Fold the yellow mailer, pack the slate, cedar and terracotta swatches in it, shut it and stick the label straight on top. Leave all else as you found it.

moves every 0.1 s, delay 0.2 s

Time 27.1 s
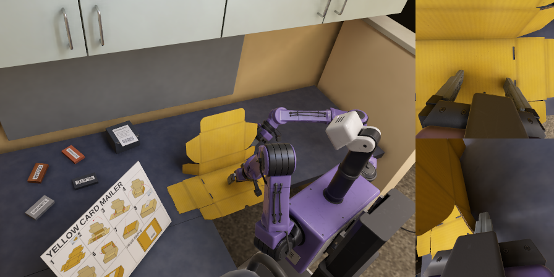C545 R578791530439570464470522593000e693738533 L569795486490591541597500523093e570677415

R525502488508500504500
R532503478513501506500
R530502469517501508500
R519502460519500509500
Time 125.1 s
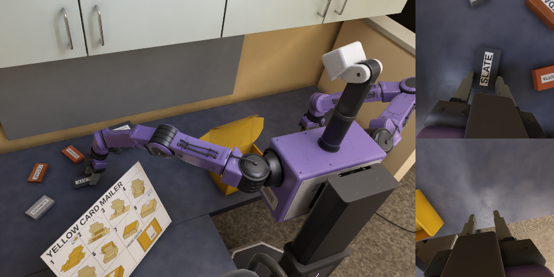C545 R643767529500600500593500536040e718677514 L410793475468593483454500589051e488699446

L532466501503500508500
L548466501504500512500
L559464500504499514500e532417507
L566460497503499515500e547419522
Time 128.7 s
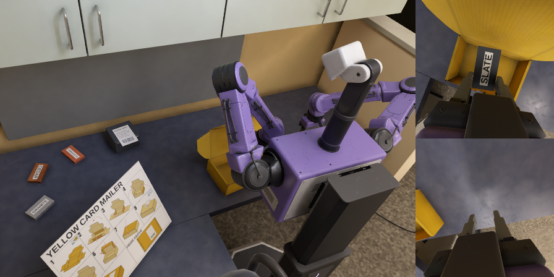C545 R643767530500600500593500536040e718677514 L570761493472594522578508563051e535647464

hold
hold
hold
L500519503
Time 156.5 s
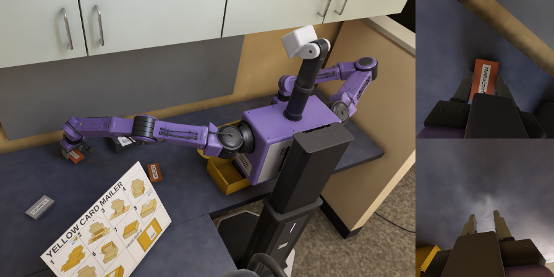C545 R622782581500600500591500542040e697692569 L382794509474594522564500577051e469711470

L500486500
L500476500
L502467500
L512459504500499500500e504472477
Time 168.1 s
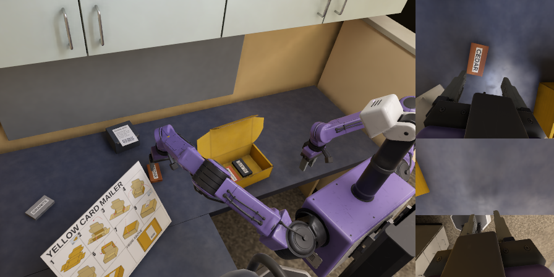C545 R643782501500600500582500558040e719692503 L483777485494598518595500532080e524693406

L493507506
hold
hold
hold
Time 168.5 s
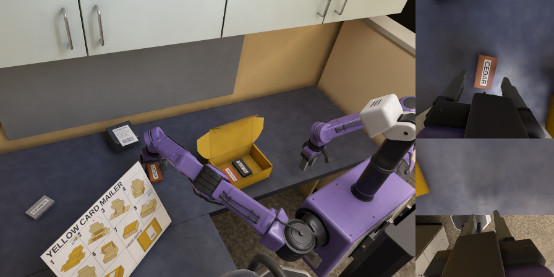C545 R643782501500600500582500558040e719692503 L474784489495598519596499529080e526707413

L500500501
hold
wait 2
L500509501
L501519502
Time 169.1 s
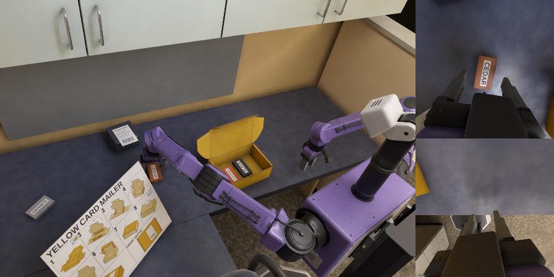C545 R643782501500600500582500558040e719692503 L474784489494598520596500529080e526707414

L502528502
L501530503500500500494
L501525502
L501519501500500500468
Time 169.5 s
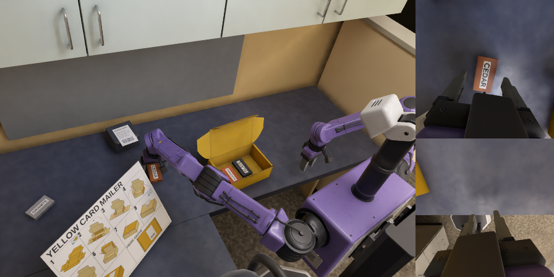C545 R643782501500600500582500558040e719692503 L474788489494598520596500529080e526710415

hold
hold
hold
L500504500
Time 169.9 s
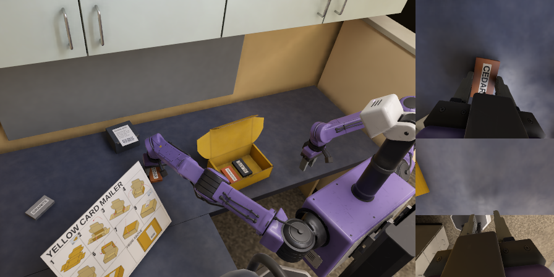C545 R643782501500600500582500558040e719692503 L474794490494598520596500529051e527715417

L500496500
L500486500
L500476500
L502468498
L515465490498499500500e491459479
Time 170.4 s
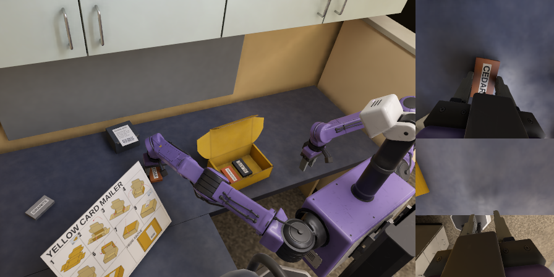C545 R643782501500600500582500558040e719692503 L474793490494598520596500529051e527714416

L531465482497498500500e490444470
L546464474495498499500
L558462470495497499500
L565461469495496498500
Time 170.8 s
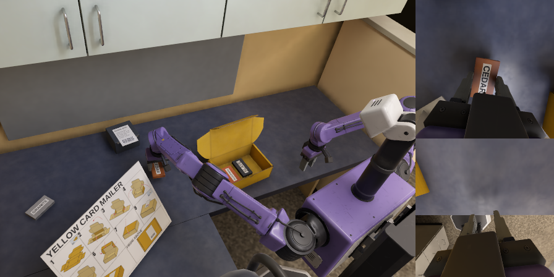C545 R643782501500600500582500558040e719692503 L479783487494598518595501530051e525703411

L569461471496495498500
L572464475497494498500
L574467481498494498500
L577472489498493499500e528456488
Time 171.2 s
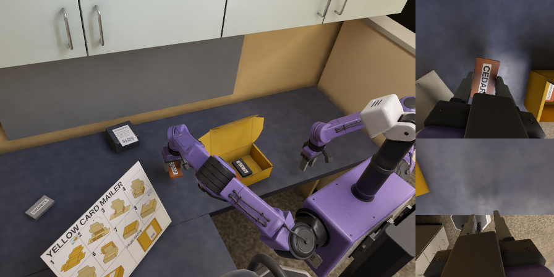C545 R643782501500600500582500558040e719692503 L495772480493599515594501533051e526682401

L579477497499493499500
L580485507501493500500
L579494515502493500500
L577503523503494500500
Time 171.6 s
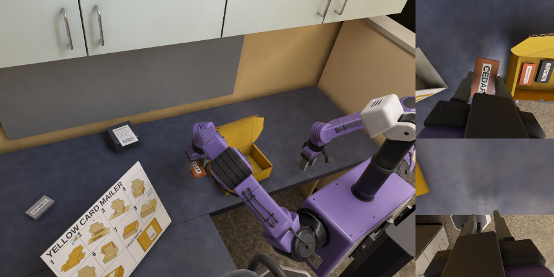C545 R643782501500600500582500558040e719692503 L517763475493599513592501539051e534668395

L575510530503494501500
L571517536504495501500e543498544
L566521539504495502500e542505546
L548518530e530507534
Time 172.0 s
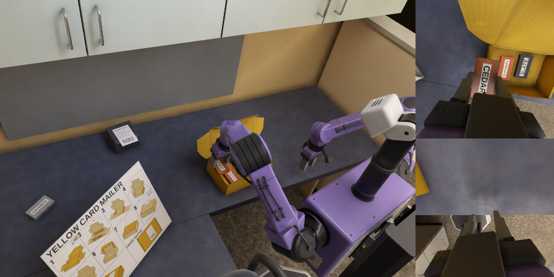C545 R643782501500600500582500558040e719692503 L541762480492599515589500546051e546661403

L529512518
hold
hold
hold
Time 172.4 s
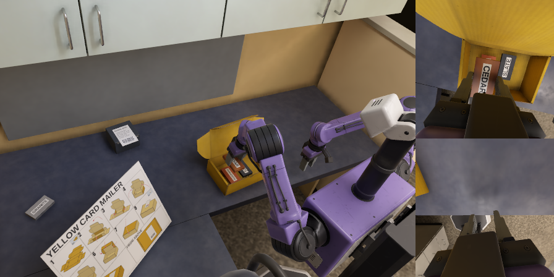C545 R643782501500600500582500558040e719692503 L558768490489598517587501550051e557662414

hold
L500522504
L499544507
L499559507
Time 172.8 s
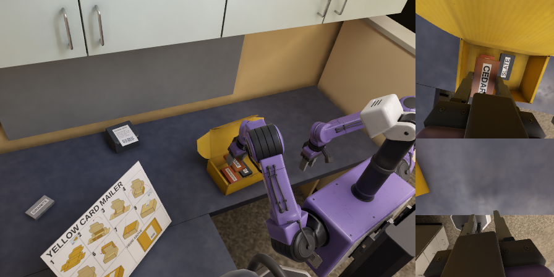C545 R643782501500600500582500558040e719692503 L559768490490598518587500550051e558662415

L499559506
L500547503501500500500
L500532501
L500519500
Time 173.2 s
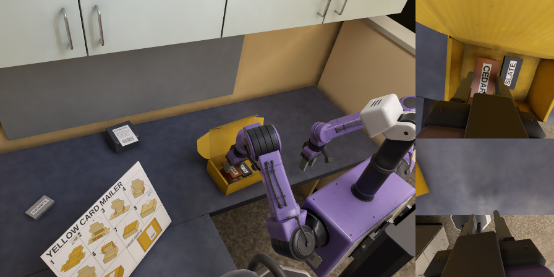C545 R643782501500600500582500558040e719692503 L558784492490598517587500550051e559669423

L500510500501500500519
L500505500500500500500
hold
hold
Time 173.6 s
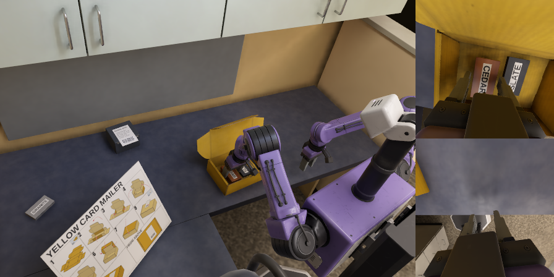C545 R643782501500600500582500558040e719692503 L559790492490598518587500550070e560673427

hold
L500500499
hold
hold
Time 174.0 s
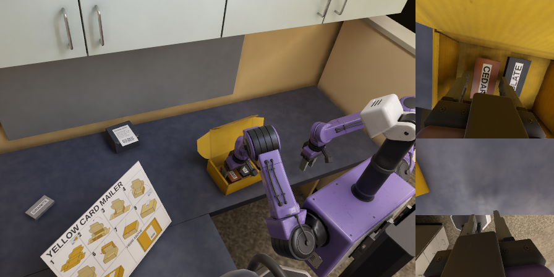C545 R643782501500600500582500558040e719692503 L559791492490598518587500550070e560674427

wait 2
R500498500 L500498500
R500494500e500494500 L500494500e498495499
R500487500e500487500 L500486500e498487499
R500478500e500479500 L500478500e498479499
R500470499e501473499 L500470500e499472498
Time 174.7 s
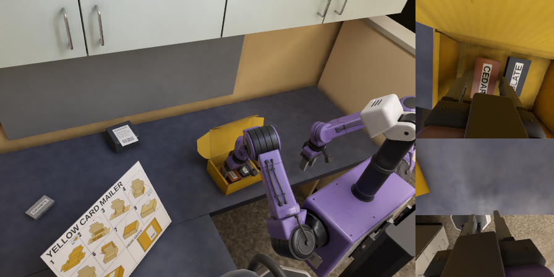C545 R643782501500600500582500558040e719692503 L558791492490598518587500550070e560674427

R500466499e502470499 L500467500e499469498
R500466499e501469499 L500466500e499468498
R500467500e501469499 L500468500e499469499
R500469500e500469500 L500469500e500469499
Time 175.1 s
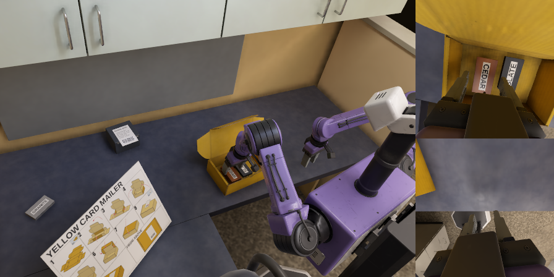C545 R643774501500600500582500558040e719685503 L558783492490598518587500550070e560667427

R500470500e500470500 L500470500e500470500
R500470500e500470500 L500470500e500470500
R500471500e500470500 L500470499e500470500
R500471500e500470500 L500471499e500471500
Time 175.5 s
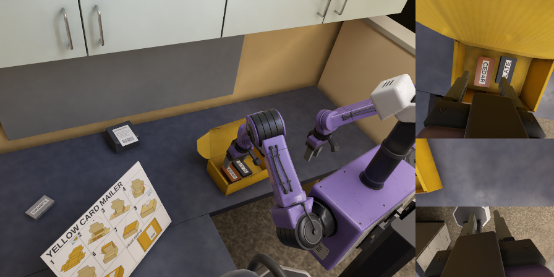C545 R643764501500600500582500558040e720676503 L558773492490598518587500550070e559657426

R500471500e500471500 L500471500e500471500
R500471500e500471500 L500472500e500471500
R500471500e500471500 L500471500e500471500
R500472500e499471500 L500472500e500472501
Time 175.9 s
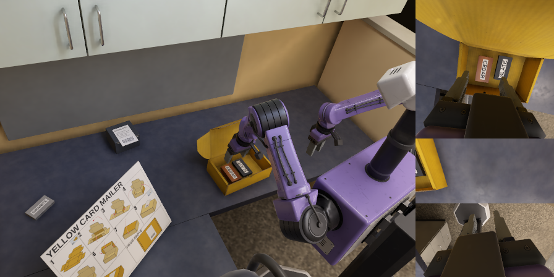C545 R643755501500600500582500558040e720667503 L558764492490598518587500550070e559648426

R500476500e498472501 L500475500e500474502
R500482500e498477502 L500482500e500479503
hold
hold
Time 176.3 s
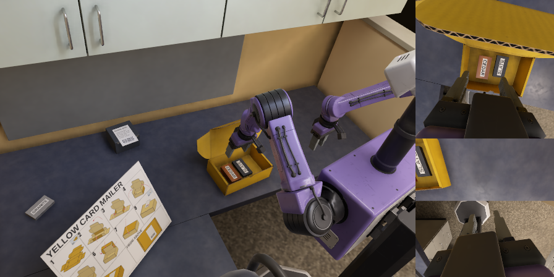C545 R643747501500600500582500558040e719658503 L558756492490598518587500550070e559640426

hold
hold
hold
R492496510493511500504 L497481482491491498500
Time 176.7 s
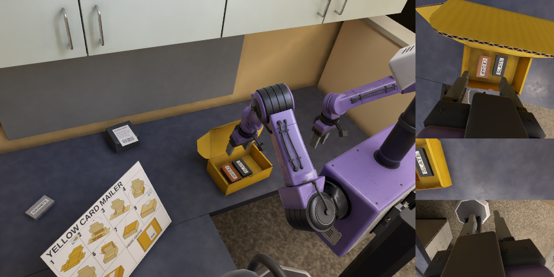C545 R643745501500600500582500558040e719655503 L558754492490598518587500550070e559637427

R484492520486522499508 L495463465482482497500
R476490528480532499500 L492449454475473495500
R470489531479537498504e470496511 L490445453472469495500
R467490531479539498500 L487447459472466495500
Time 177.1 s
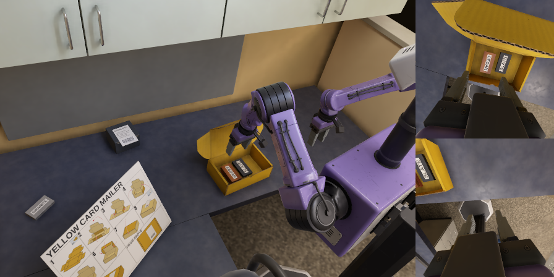C545 R641744504500600492588503547048e717654504 L557748487490599508581504558070e559634425

R464490531479540497504 L484451468474464495503
R462492529480540496500 L481458478476462496500
R460493528481541496504 L477464487479461497500e494510506
R459495527483541495500 L473473497483459498500e490518511
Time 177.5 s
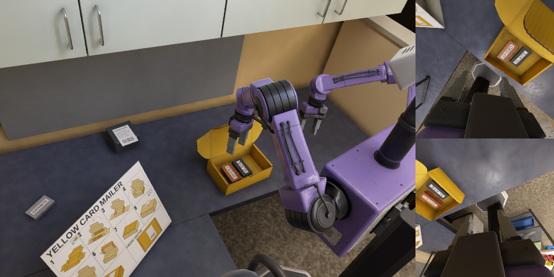C545 R631741513495596471599507507056e708652507 L553732475497598478557520580073e558629420

R458496527484542495503 L470482505487458498500
R459497526485542495500e470510507 L468492512491457497500
R459499526486542495504e473511506 L467500518495456497500
R460501525487543495500 L466508522499456496500
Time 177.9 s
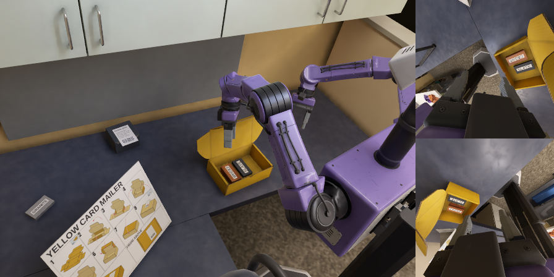C545 R619739522485589458593499464063e696653510 L545724474512592464521534592073e556632422

R460503525488543496504 L465514525503456495500
R461505525489544496500 L465520527507457493500
R463506525490544497504 L465525528511458492500
R465507525491545497500 L465529527514459491500
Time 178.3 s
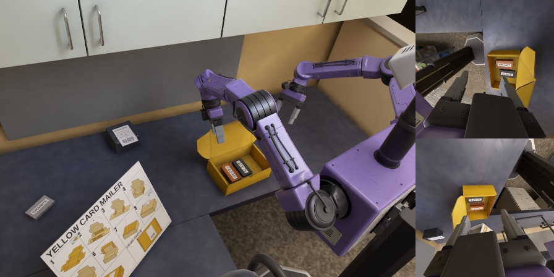C545 R607739530470584456569487428071e688656512 L535726481531591472479535591073e549642425

R469508524492543498500e491503500 L466531527516459489503
R478506518495532499500e495502500 L467533525518460488500
R488504511 L468532523518463488500
L476524517514473491500
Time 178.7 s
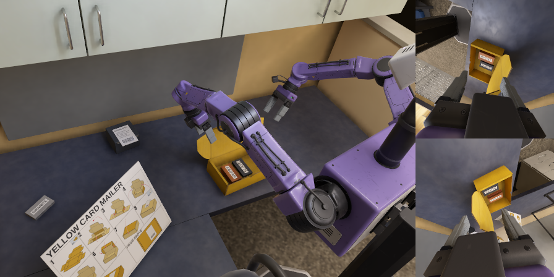C545 R598741537456582463535478409075e682658513 L526734489545589496449529581076e540652423

L485514510509484495500
hold
hold
L500500501501499500500
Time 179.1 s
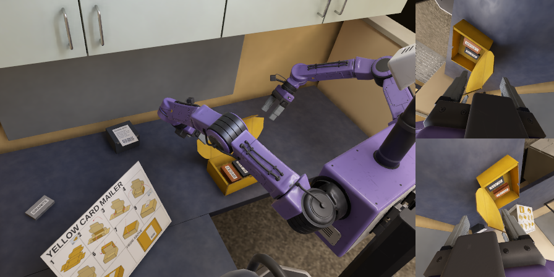C545 R594742539450581469520476405075e682658513 L518742495552582526428525565076e532659419

L500500500
R500500500
hold
hold
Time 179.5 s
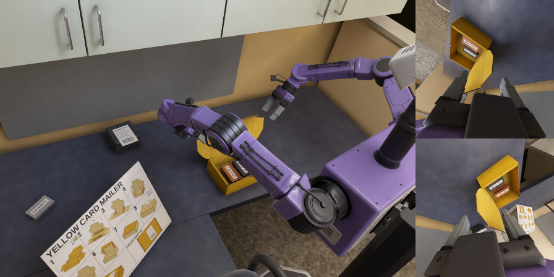C545 R595742539450581469520476405075e682658513 L518742495551581528427524564076e532659418

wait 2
R494511496500500500493 L508511504500500500493
R487521492500500500487 L515521508501500500486
R482531488501500500500 L522531512
R481534488501500500472 L522533514501500501472
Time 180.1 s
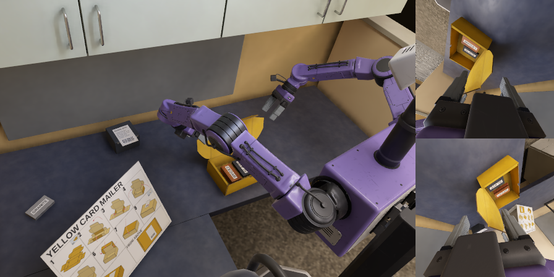C545 R595742539450581469520476405071e682658513 L518742495551581528427524564072e532659418

R486526491 L517526511
hold
L505506502
R499501498500501501475 L502501500500500500475
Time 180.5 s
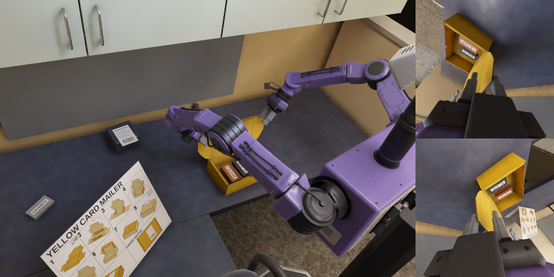C545 R589752536450581470520477405034e676663513 L524752499551581528427523564034e533663422

hold
hold
R499500500500500500500
R499500500500500500495 L500500500500500500495
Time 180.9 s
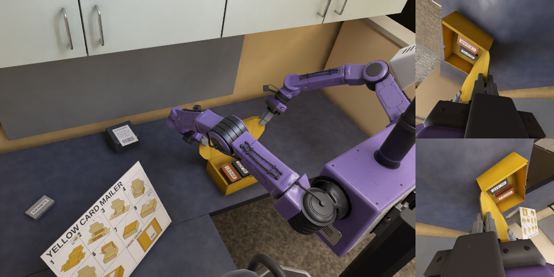C545 R589753535450581470519477405009e676664513 L526753499551581528427523564009e534664422

L500500500500500500495
hold
R500501500e493494498
Re485485494
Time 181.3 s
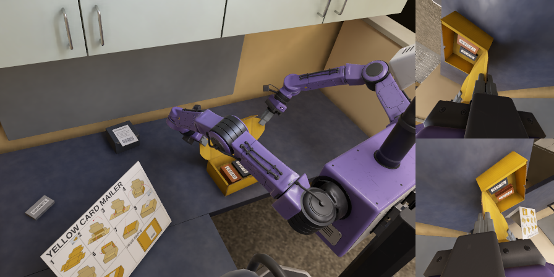C545 R588753535450581470520477405003e676664513 L526753499551581528427523565006e534664422

Re477480491
Re472478488
Re469479486
Re467480484
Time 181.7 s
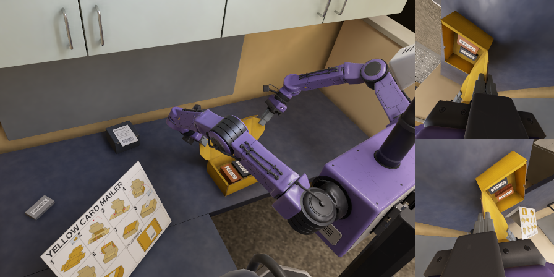C545 R588753535449581470520477405003e673661512 L526753499551581528427523565006e534664422

Re465483483
Re464485481
Re463487479
R500502501501501498500e463490478 L500500500500498500500
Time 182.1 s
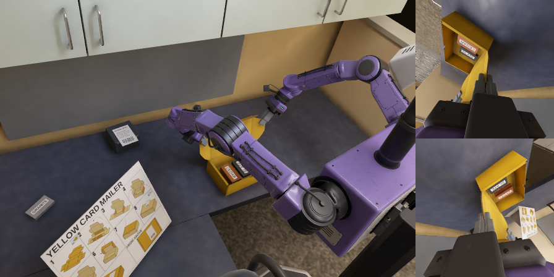C545 R588753535449580469520476405003e664655508 L526753499551581528427523565006e534664422

R500501498502510497500 L503499499499490502500
R500500494504520495500 L506499496498479504500
R500499490505530493500 L509498494498470507500
R500499488506535492500 L512498493497466508500
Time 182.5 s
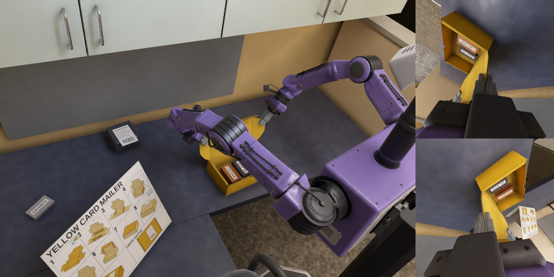C545 R588753535449581470518477405003e654651503 L526753499550581529426523563006e534663422

R500499487507537492500 L513498494497464509500
R499500486507537493500 L513499494498463508500
R499500486507537494500 L513499495499463509500
R499502485508536495500 L514500495500463509500
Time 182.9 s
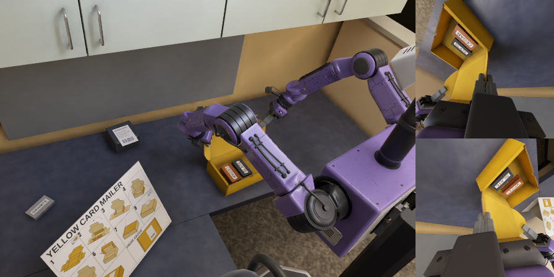C545 R588752533448584488490480402003e651641496 L528752498536585539411519540006e537649420

R500504484508534496500e521496511 L514501494502465509500
R501504484509531498500e536511531 L515502493504468509500
R503505483511528501500 L515504491507471509500
R504507482515527505490 L517507488512473511500e469512479
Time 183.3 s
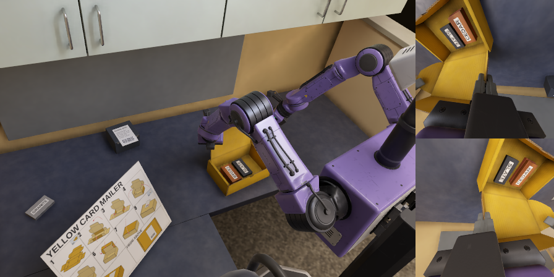C545 R587752528454587518449491414003e652635491 L532752496508587549400510499006e545639420

R505509480519527510500 L518509486517474512500e458527478
R504511477523525515500 L519511483522476514500
R505513475525522518500 L517513483527479514500
R506515475526518520500 L517516482530482514500
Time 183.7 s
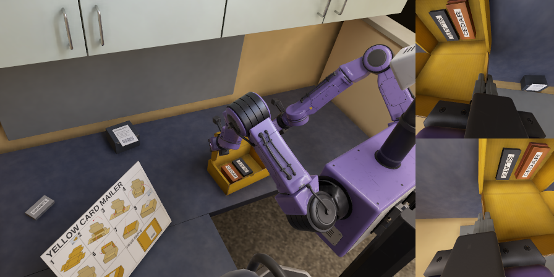C545 R589753522460581543427500431003e661641501 L537753492483581556404500471006e539639414

R508518476527513521500 L516519482532486514500
R510521477529507521500 L516522481533492515500
R511523478531503520500e435565457 L514525480533497516500e536562553
R511525480532499519500e444576455 L513527480532501518500
